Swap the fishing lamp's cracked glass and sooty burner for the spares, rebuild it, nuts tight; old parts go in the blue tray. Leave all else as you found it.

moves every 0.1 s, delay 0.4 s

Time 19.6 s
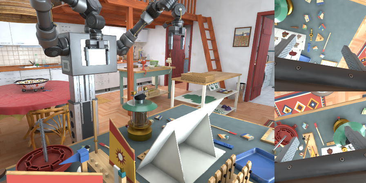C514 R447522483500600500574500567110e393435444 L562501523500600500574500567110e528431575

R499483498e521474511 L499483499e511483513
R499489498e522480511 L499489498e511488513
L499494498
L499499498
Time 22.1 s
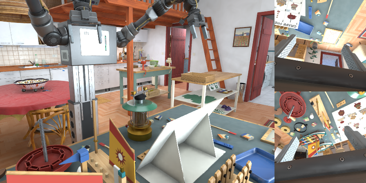C514 R445496444514595472589500546110e372418444 L594488508524593471577499563110e539429576

hold
hold
L499501499
hold
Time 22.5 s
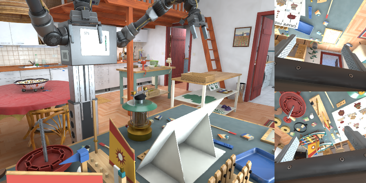C514 R445496443514595472589500546110e372418444 L594489508524593471577500563110e539429576

R497499496502502500500 L497501498501503500500
R491496492506508500500 L491498496506510501500
R483495485510516500500e503493507 L481498492512521501460
R471503473513529499500e496499501 L468502486517537498460
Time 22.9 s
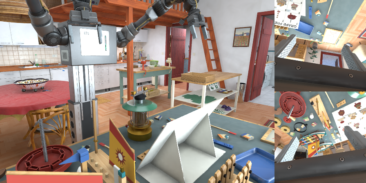C514 R445497443514595472589500546110e372418444 L594489508524593471577499563110e539429576

R460513463514539499500 L458509480518550496460
R455522458514544499500 L453515479518558497460e491500482
R457526459513544500500e491515488 L453519479517560498460e494505481
R459529461512544502500e495510493 L455522480515560500460
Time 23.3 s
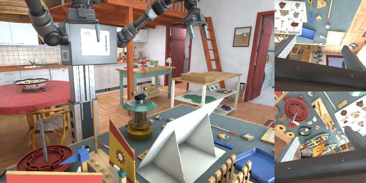C514 R442495441511597479594497533110e369419443 L590488507519595476588495548110e537428571

R461531463510543503500e497511493 L456524480513561502470e493507481
R462532464506542502500 L456524481511561504500e493507482
R463535463502541501500 L455524480509562504500e497509485
R464539463500539501500 L454524478506562502500e502508493
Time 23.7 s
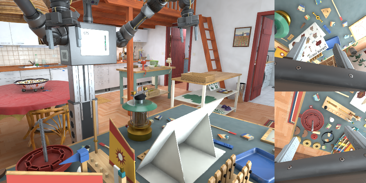C514 R425503426504600493597494475110e359427437 L572494499510599489595487472057e529426560

R468539467500534500500 L454525477502562501500e508508499
R477536476500525500500e496521490 L456526477500562500500e509508502
R487527486499515500500 L458526478500562500500e509510501
R496515494 L458527478500562500500e508511498
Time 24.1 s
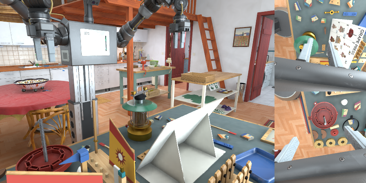C514 R411515412500600500569500427110e351436432 L556503493500600499545499411035e523428549

L458527477500562500500e506511496
L458528477500562500500e501508494
L456529476500562500500e495505492
L455530477500562501500e495507491
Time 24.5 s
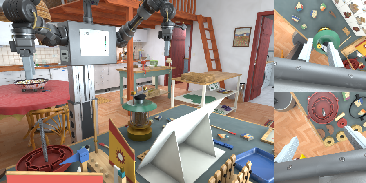C514 R402528405500600500543500410110e346446428 L538513484500600500465500406035e521432543

L456530477500561501500e497511490
L457532477500562500500e495512488
L458534477499561500500e494515486
L460536478500559500500e496520486
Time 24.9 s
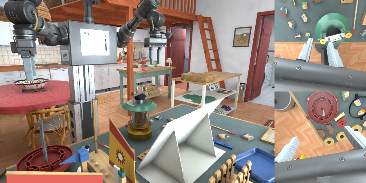C514 R403528405500600500543500410110e346447428 L520525475500600500404500472035e514436533

L465535480500552501500e501525487
L474530484500538500500e506523492
L485523489500523500500
L493513494500510500500
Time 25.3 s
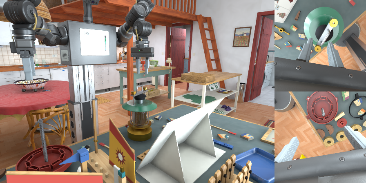C514 R403528405500600500543500410110e346446428 L505536469500600500409500542035e507441526

L498505497500504500500
hold
hold
L502502498
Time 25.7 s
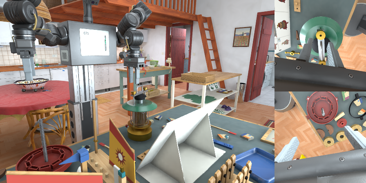C514 R403528404500600500543500410110e346447428 L496546464500600500438500578035e502451519

hold
hold
R502503497
hold
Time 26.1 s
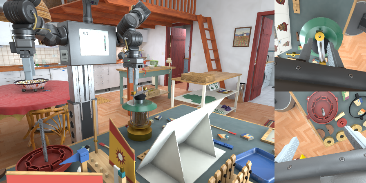C514 R402528405500600500543500410110e346446428 L495546464500600500439500579035e502451518

hold
hold
L500503497500505500500e515499508
L500506496500511500500e516502507
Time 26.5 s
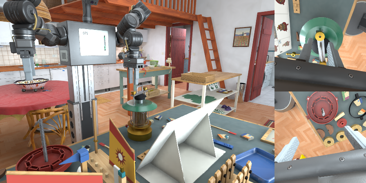C514 R403528405500600500543500410110e347446428 L495546464500600500439500579035e503451519

L500516496500515500500e516508505
L500526496500515500500e517515503
L500529496501510500500e518520503
L500524496
L500517497500501500500
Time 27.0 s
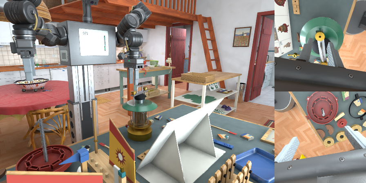C514 R403528405500600500543500410110e347446428 L495547464500600500444500583035e503453519

L500511498
hold
hold
hold
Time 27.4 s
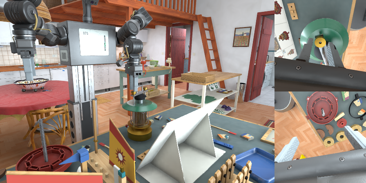C514 R403528405500600500543500410110e347446428 L495556463500600500456500590035e504460516

L499502496501500500465
hold
hold
hold
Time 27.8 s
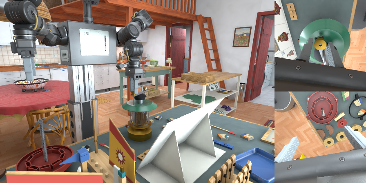C514 R403528405500600500543500410110e346446428 L495558464500600500457500590035e505462516

hold
hold
hold
hold
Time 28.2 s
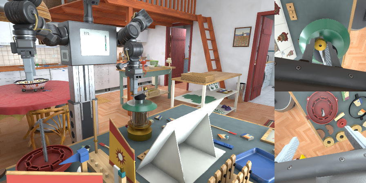C514 R403528405500600500543500410110e346447428 L495558464500600500456499590026e504462516

L500501497500478500500
L500501497500459500500
L500501497500463500500
L500501498500482499500
R500501498
hold
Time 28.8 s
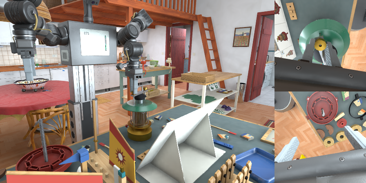C514 R403528405500600500543500410110e346447428 L495558464500600500450499587025e504463516

hold
L500501497500476500500
L500501497500453500500
L500501497500438500500
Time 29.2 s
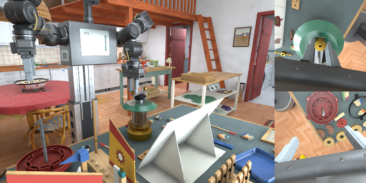C514 R403528404500600500543500410110e346447428 L495558463500600500425500566025e505465516

L500501498500437500500
L500501498500437500500e521503511
L500501498501437500500e517497510
L500501498501437500500e517497510
